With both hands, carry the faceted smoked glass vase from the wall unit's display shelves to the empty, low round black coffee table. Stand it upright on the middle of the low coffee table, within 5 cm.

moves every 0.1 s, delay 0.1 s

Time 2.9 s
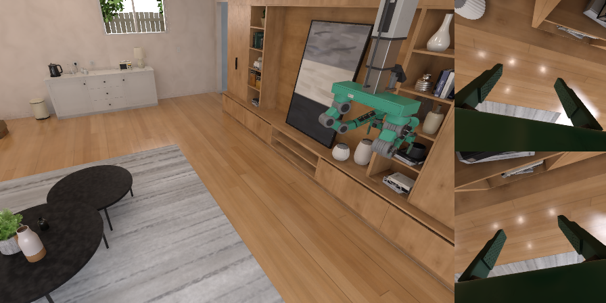C530 R870759719500600500544500410104e801728663 L842759781500600500544500410104e754728766

hold
B495500500
B482500500
B466501500
B454501500
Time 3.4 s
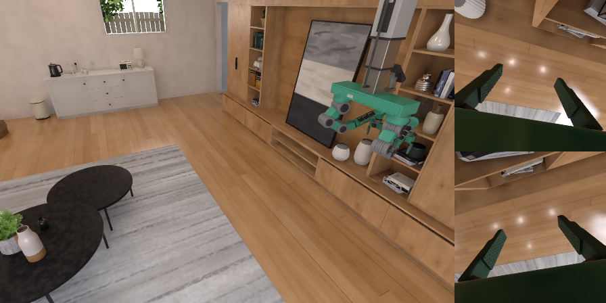C530 R869758718500600500544500410104e799728662 L841758781500600500544500410104e752728765

B450501500
B456501500
B469501500
hold
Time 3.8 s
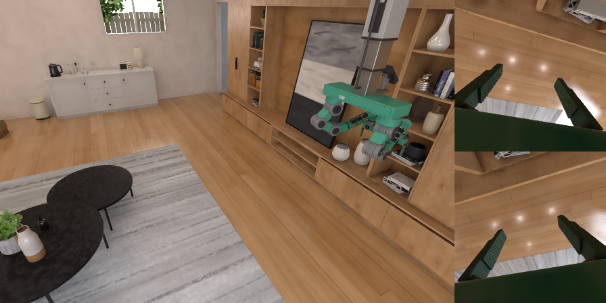C530 R848759709500600500544500410104e781728654 L820759771500600500544500410104e734728757

hold
hold
hold
hold
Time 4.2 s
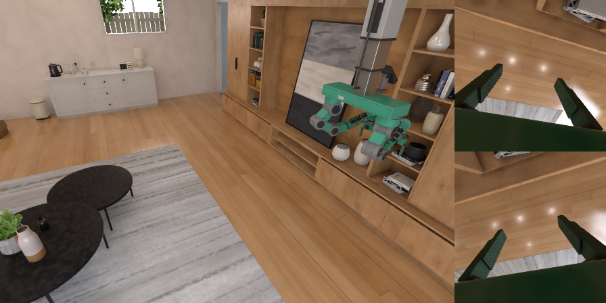C530 R848759709500600500544500410104e778728652 L820759771500600500544500410104e731728756

hold
hold
R526494473489493486460e497505498 L503500499500497497460e500499500
R550486446477486472460 L506500498501495494460
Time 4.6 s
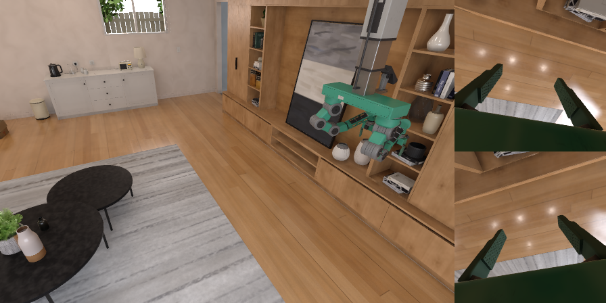C530 R848759709500600500544500410104e778728653 L819759771500600500544500410104e732728756

R561472430468482466460 L508500498502494491460
R557458430464482467500 L509498498502494490500
R550441433460484469460 L510498500502494490460
R541429438457486472460 L511496501502494490460
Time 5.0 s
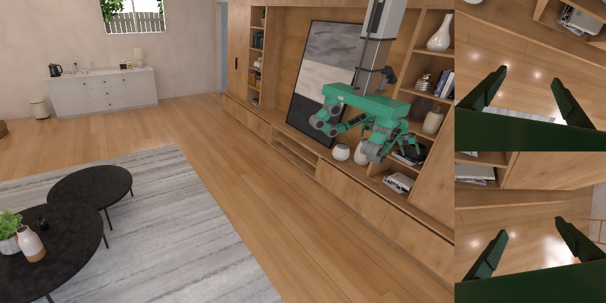C530 R871747682546582466551444435089e774731649 L823758770512599503551496414084e729731755

R530417444455488475460 L512495503503495490460
R520411452453491478460 L512494504503495489460
R508406461451494481460 L511493504503496489460
R499403470450497483460 L511492505504496488460
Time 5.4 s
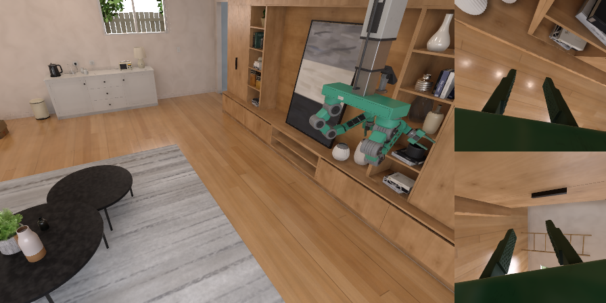C530 R881719663571539442535408481057e769733645 L827757771524597507556492417052e727735755

R490404481450500485460 L512490506504496488460
R484407491449504487461 L512490506504496488466
R479412503448507490500 L512487507505497489500
R476420513449509492500 L512486508506497489500
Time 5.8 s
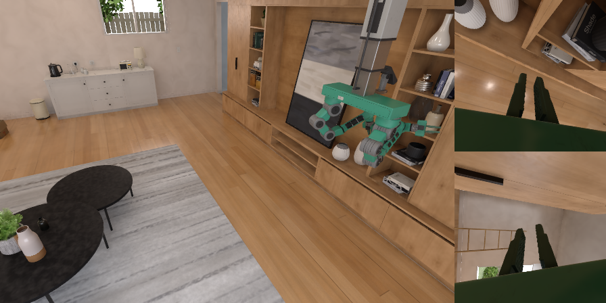C530 R877677654573474437516416552017e764734641 L832753774540591514559487420012e723738754

R474428523449512493500 L512484508506498488500
R475438531450514494500 L511485508505498488500
R478448540450517496500 L510483509506498488500
R482458546451519497500 L510481509507499488500
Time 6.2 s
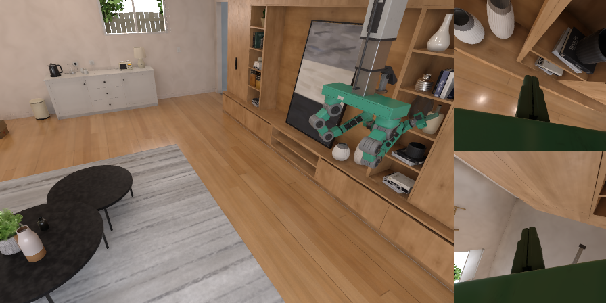C530 R868650663561432458524465591000e761734639 L836747777553582522559483421000e721740754

R487470551451521498500 L510480508507499488500
R492480553453521498500 L510480509507499489500
R497491554453522499500 L509478509507499489500
R502500553454524499500 L509477508507500489500
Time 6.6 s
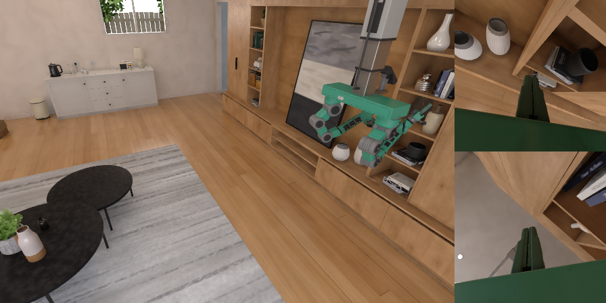C530 R863639683552415493549523584000e760733639 L840739780564570531558482420000e719742754

R507510551454525500500 L508476507508500488500
R512518549454526500500 L508475507508500489500
R517526544454525501500 L508473507509500489500
R521534540455524502500 L508471506509500488500
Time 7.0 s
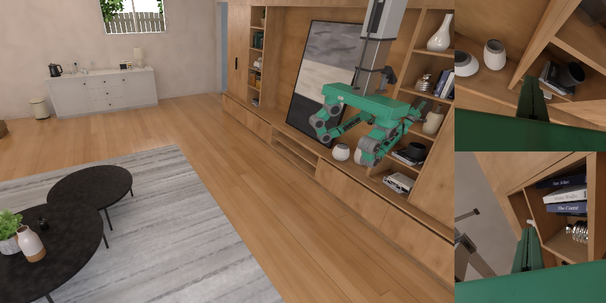C530 R865642700554419522569558543000e759733639 L843730783573558536555482419000e717744753

R521538533461520505500 L507472505510501488500
R519540528466516507500 L505472504510501489500
R517540525469512507500 L505473504510501490500
R515548527464513507500e499494498 L506469503511501489500e502508500
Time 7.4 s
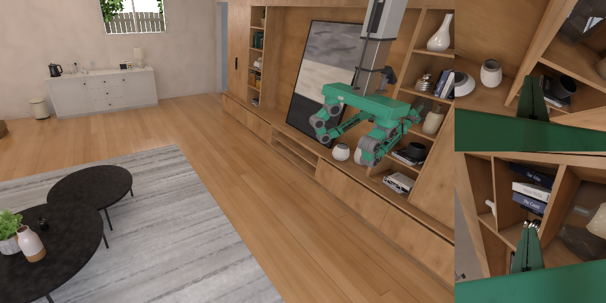C530 R873655714567440544570570486000e758732639 L846719785581541542552484416000e716745753

R512556529457514505500 L506464501512502488500
R507560525452515503500 L505461499514502487500
R502555518452515500500 L504463498514503488500
R499548509452515497500 L504466496514503489500
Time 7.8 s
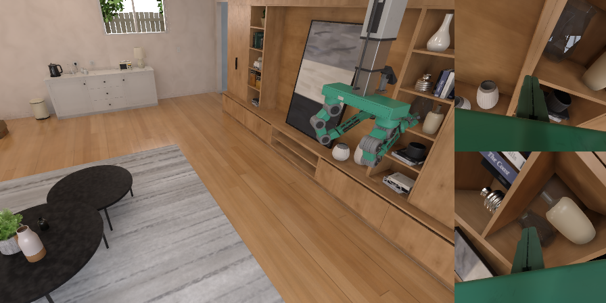C530 R879679725581477554557547433000e759731637 L848704786587517546547492412000e716748754

R498541501453515495500 L504468495513503490500
R499526497466511496500 L502478495509502493500
R499511497 L500490498
L500498499501500499500
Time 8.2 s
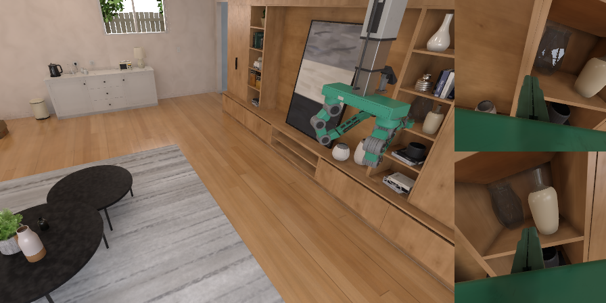C530 R878692726589499545545502411000e760731635 L849693784590501544544500410000e716749754

hold
hold
R500500501500500500500
hold
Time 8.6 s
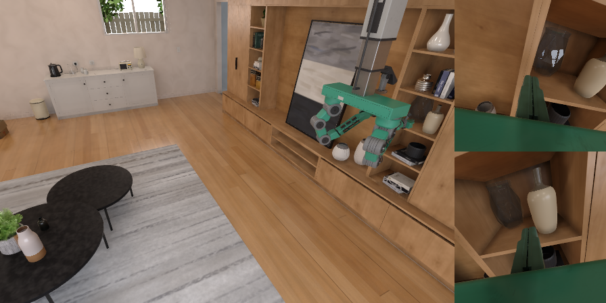C530 R878693725590500544544500410000e760731635 L849693784590500544544500410000e716749754

L500500501
L501500501
hold
hold
hold
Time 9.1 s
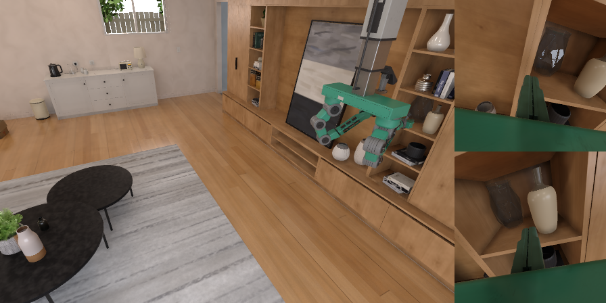C530 R878693726590500544544500410000e760731635 L850693784590500544544500410000e717749754

R507496504e509505510 L507496499
R515491509e518510519 L516491498e511501500
R524486515e527511528 L526486498500499499500e532495501
R529483518500499500500e530504531 L532483498500498499500e540493500
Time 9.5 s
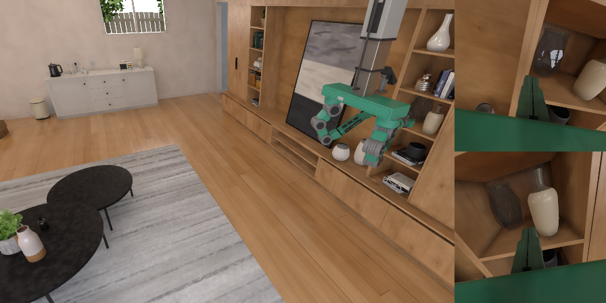C530 R882690728590500544544500410000e763733639 L853691784590500544544500410000e720749754

R533483521500498500500e532498531 L536482497500497500500e548493499
R535479523500497500500e536495533 L540479497500496500500
R537479525500496500500e538494533 L541479499500495500500
R538479526500495499500e540492531 L541479500500494499500
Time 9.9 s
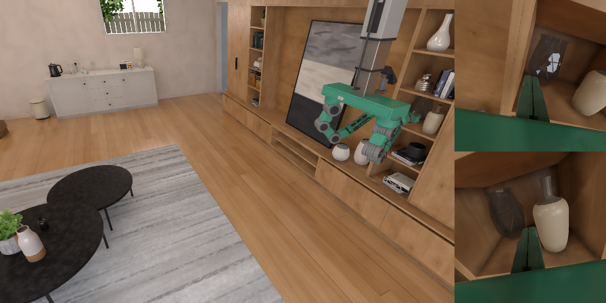C530 R895683737589500547547500411000e776733651 L868683783587500548548500413000e738745754

R538479526501494499500 L540480502501492499500
R537481527501493499500 L540482503501491499500
R537481527501493499500 L540481505501491499500
R537483528500493499500 L539482508500490499500
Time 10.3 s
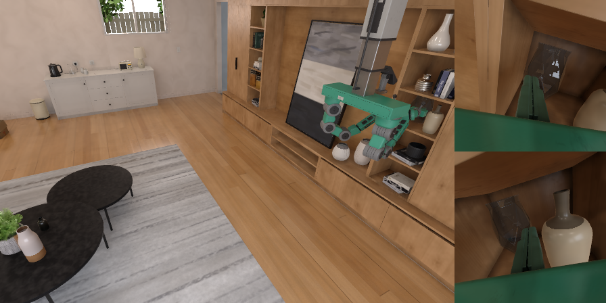C530 R910675747584498554554500416000e792728663 L885675784581498558558500418000e757737752

R536484527500493499500 L537484510500491499500
R535487527500493500500 L536487511501492499500
R531490523501495500500 L531490513501494499500
R526494519 L526493513
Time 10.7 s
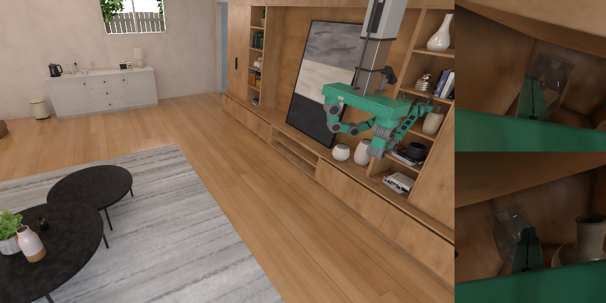C530 R924669758579497561561500421000e806720672 L899669788574496567567500426000e773726750

R519498515 L518497512500499500500
R514499512 L513500510
L507500506
R503501502
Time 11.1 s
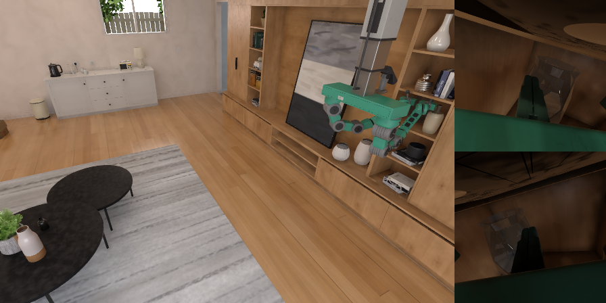C530 R932667764579497562562500421000e813714676 L906667792572496569569500428000e780720751

hold
hold
hold
hold
R507500507 L507500508
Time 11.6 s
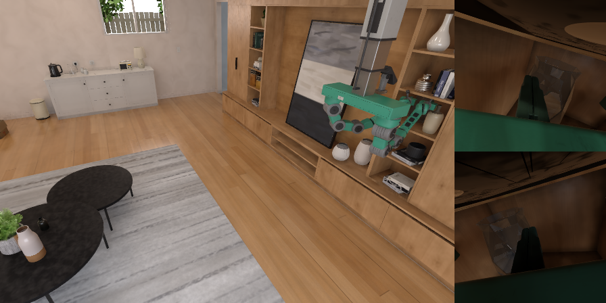C530 R932667764579497562562500421000e814714677 L907667793573496569569500427000e780720752

R515499515 L515499516
R524498522 L523498524500499501500
R528497524500500499500 L527498526
R529499523 L528498526
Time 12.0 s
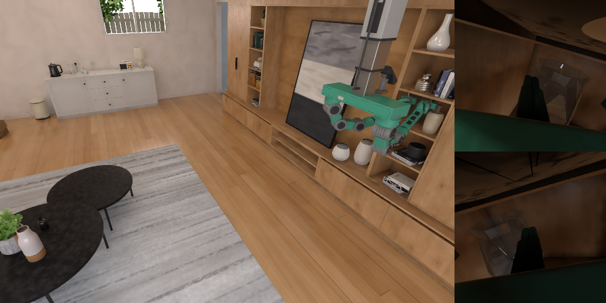C530 R937667769579497562562500421000e818710680 L912667798572496569569500428000e784716754

R528499522 L527499525
R525499519 L523499522
R521499516 L519500518500501500500
R515500512 L514500513
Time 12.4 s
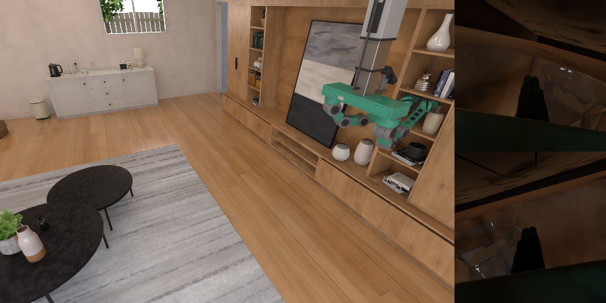C530 R949666779579496562562500421000e826700686 L923666809572497569569500428000e791707758

R511501509 L510500510
R506500505 L506500505
hold
hold
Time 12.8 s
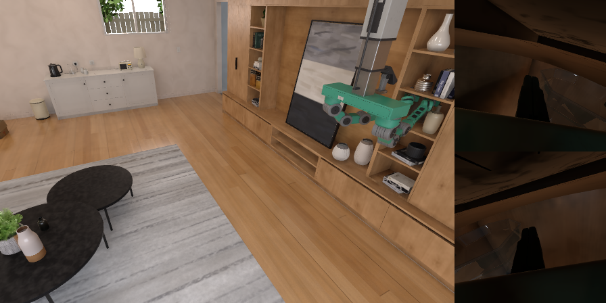C530 R953666782579496562562500421000e829694689 L927666812572497569569500428000e793703760

hold
hold
R499500501 L501499499
R497500503 L503499497
R496500505 L504499495
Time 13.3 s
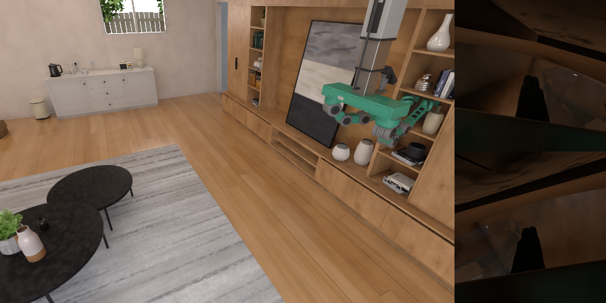C530 R953666782579496562562500421000e829694689 L927666812572497569569500428000e793703760

R495500506 L505500494
R494500507 L506500492
R492500510 L508500490
R491500511 L508500488
